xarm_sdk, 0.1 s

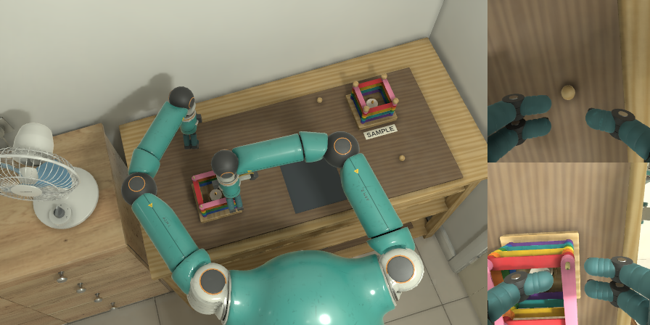R 387 168 125, 0 1 -100, -99 -17 -1, 27, tips 0 -23 130, 12 22 131, -12 22 131. L 633 280 67, 0 1 -100, 100 -7 -1, 30, tips 0 24 130, 12 -23 130, -12 -23 130. Base. Camera -187 88 1585, 42 2 -91, -9 -99 -7
right.set_servo_cartesian([387.2, 167.7, 124.9, -179.7, 0.3, -80.2])
right.set_gripper_position(184)
right.move_thumb(0.0, -22.6, 129.7)
right.move_index(11.5, 21.7, 130.8)
right.move_middle(-11.5, 21.7, 130.8)
left.set_servo_cartesian([633.1, 280.2, 67.1, -179.7, -0.5, 86.0])
left.set_gripper_position(203)
left.move_thumb(0.0, 23.9, 129.5)
left.move_index(11.5, -23.3, 130.5)
left.move_middle(-11.5, -23.3, 130.4)
base.move(0.0, 0.0, 0.0)

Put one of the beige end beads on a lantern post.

right.set_servo_cartesian([397.0, 112.7, 122.1, -179.8, 0.3, -80.6])
right.set_gripper_position(207)
right.move_thumb(0.0, -24.6, 129.7)
right.move_index(11.5, 23.7, 130.8)
right.move_middle(-11.5, 23.6, 130.8)
left.set_servo_cartesian([635.6, 277.0, 57.9, -179.9, -0.4, 86.0])
left.move_thumb(0.0, 23.4, 129.6)
left.move_index(11.5, -23.4, 130.4)
left.move_middle(-11.5, -23.4, 130.3)
